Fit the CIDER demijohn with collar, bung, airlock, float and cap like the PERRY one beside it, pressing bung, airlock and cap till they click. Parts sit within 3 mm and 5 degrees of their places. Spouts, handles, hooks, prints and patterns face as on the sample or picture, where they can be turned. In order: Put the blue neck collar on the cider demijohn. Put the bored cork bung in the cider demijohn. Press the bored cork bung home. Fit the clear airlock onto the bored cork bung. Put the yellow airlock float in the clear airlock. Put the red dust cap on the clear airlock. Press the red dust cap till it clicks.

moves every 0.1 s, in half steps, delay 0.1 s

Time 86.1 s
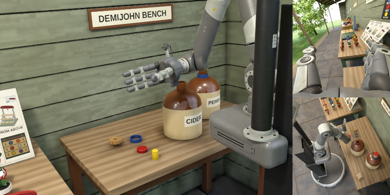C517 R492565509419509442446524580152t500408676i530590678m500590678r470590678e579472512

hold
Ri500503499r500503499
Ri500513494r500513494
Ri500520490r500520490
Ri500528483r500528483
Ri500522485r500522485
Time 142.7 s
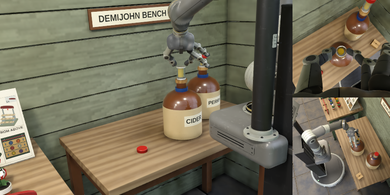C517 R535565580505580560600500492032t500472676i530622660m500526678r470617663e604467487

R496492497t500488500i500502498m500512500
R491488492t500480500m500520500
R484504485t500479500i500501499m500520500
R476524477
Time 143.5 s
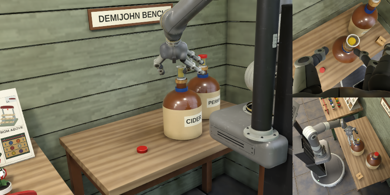C517 R525574571503580560600500494079t500448676i530624657m500550678r470625657e595466486

R447572454498490500500
R449574455498490500500
R451574455500490502500
R449574455500488502500e417518475
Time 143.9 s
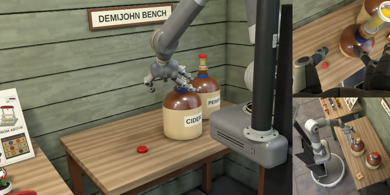C517 R513591561500580560600499501079t500448676i530624657m500550678r470625657e577467484

R449574455498488500500e414524469
R449574455498488500500e414530469
R451574455498490502500e416534467
R451574457498490502500
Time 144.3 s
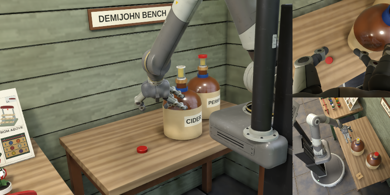C517 R501608551495580559600499509079t500448676i530624657m500550678r470625657e558473478

R449574457498490502500
R451574457500490500500
R456570462500492500500
R463562467
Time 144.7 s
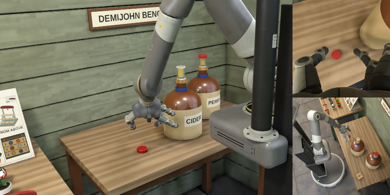C517 R490624542491580559599499516079t500448676i530624657m500550678r470625657e539483469

R475546479
R486532489498498502500
R492516497
R498504500
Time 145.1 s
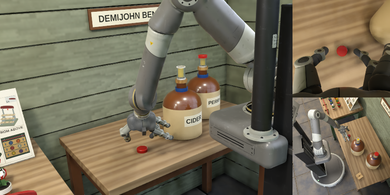C517 R485634538490581558599500517079t500448676i530624657m500550678r470625657e529492464

hold
hold
R509500493
R517500487
R514498490
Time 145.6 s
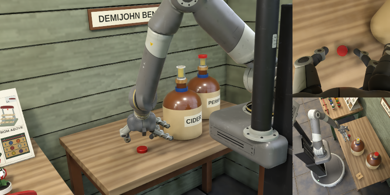C517 R486634537490581558598500517079t500448676i530624657m500550678r470625657e529492463

hold
hold
R500500500
R500502500t500504500m500496500
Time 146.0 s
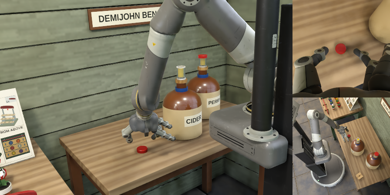C517 R487634536490581558598500517079t500448676i530624657m500550678r470625657e530492461

R500508502t500505500m500495500
R499516506
R499528508t500505500m500495500
R498536510t500505500m500495500
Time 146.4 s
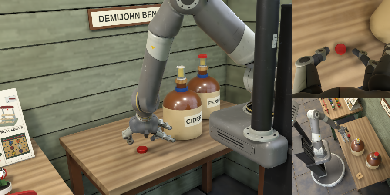C517 R487637537490581558599500517071t500452676i530624657m500546678r470625657e528494461

R498540510t500505500m500495500
R498538510t500505500m500495500
R499530508t500505500m500495500
R499518506t500505500m500494500
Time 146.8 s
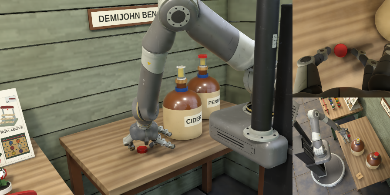C517 R487645539490581558599500517060t500457676i530624657m500540678r470625657e520503455

R500508502500498500500t500505500m500494500
Rt500505500m500494500
R500504500t500505500m500494500
Rt500506500m500494500
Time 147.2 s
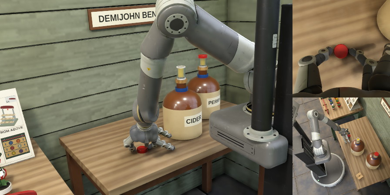C517 R487646539489581558598500518050t500460676i530624657m500534678r470625657e519507452

Rm500494500
Rt500506500m500494500
Rt500501499m500498499
Rt500504499i500499501m500494498r500499501
R502502500t500507498i500493506m500490497r500496503
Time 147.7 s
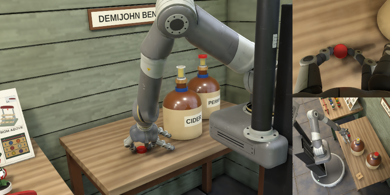C517 R486646539489581558598501518044t500463676i530624657m500530679r470625657e519507452

R502486500t500511498m500485496r500492507
R504466501i500492506r500492506e523456530
R511442508500502500500t500511498i500492506m500485496r500492506e542432548
R518424513i500492506r500492506e560418563
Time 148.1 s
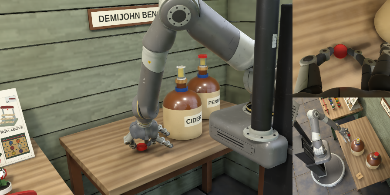C517 R487641539489581558598500518041t500464676i530616664m500529678r470616664e521503455

R526412523500504500500i500492505r500492505e575412568
R534408528i500492505r500492505
R538410529500506498500i500492505r500492505
R540410529500508498500i500492505r500492505
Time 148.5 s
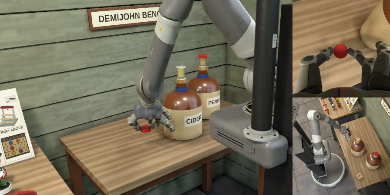C517 R493622544490581558599501516041t500465676i530607670m500529678r470607670e537484468

R538408527500506500500i500492504r500493504
R536408525500506500500
R534408524500508500500
R534408524500508498500i500496502r500498501
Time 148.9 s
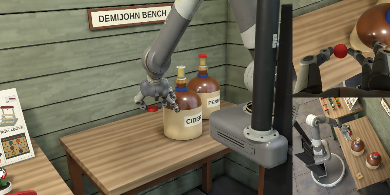C517 R502601550493581558599501511041t500465676i530598675m500529678r470599675e560472479

R538410529502508498500
R541412535502508500500
R545418542500506500500
R551424547500506498500
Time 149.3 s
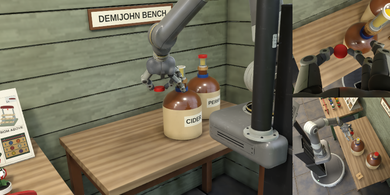C517 R511582557496581559600501506041t500465676i530595676m500529678r470598675e583466483

R552430550500508498500
R554434552e571504514
R552442552502504500500e564506515
R548454549502504500500
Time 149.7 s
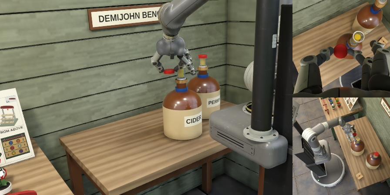C517 R523566568499581558600500502041t500465676i530594677m500529678r470598675e601466486

R536470539
R522484526
R512492514
hold
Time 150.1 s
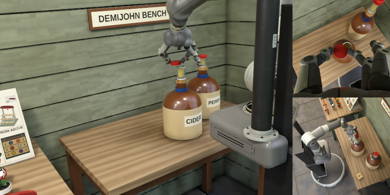C517 R530561575499581559600500501041t500465676i530594677m500529678r470598675e609467488

hold
hold
R509500493
R516500489
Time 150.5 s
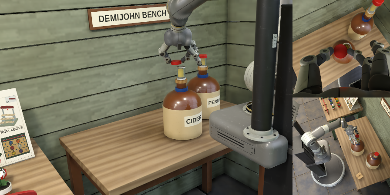C517 R530560575500581559600500501041t500465676i530594677m500529678r470598675e609467488

R512500490
R503500496
hold
hold
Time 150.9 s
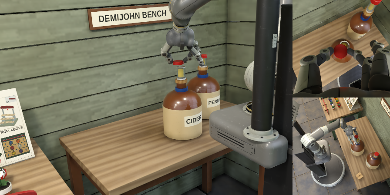C517 R532560574499581559600500501041t500465676i530594677m500529678r470598675e612468487

R508502512
R514504525
R516506527
R512508522
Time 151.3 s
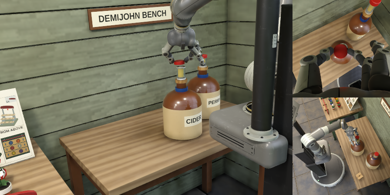C517 R534561577500581559600500501041t500465676i530594677m500529678r470598675e612468487

R508510514
R505510507
R502512502
R500514500
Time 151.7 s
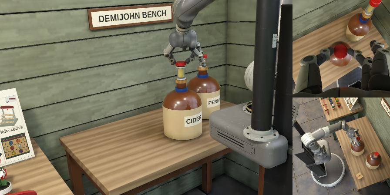C517 R536563580500581559600500501041t500465676i530594677m500529678r470598675e611468487

R500514500
R500514500
R502514500
R500512500
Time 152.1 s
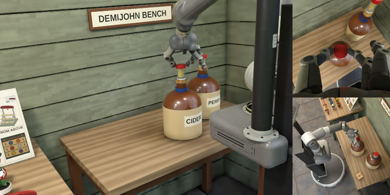C517 R536566580500581559600500501041t500465676i530594677m500529678r470598675e608467487

R500506500
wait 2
R500502500t500505499m500492498
R500500500t500501500m500499500
R500498500t500498500m500501500
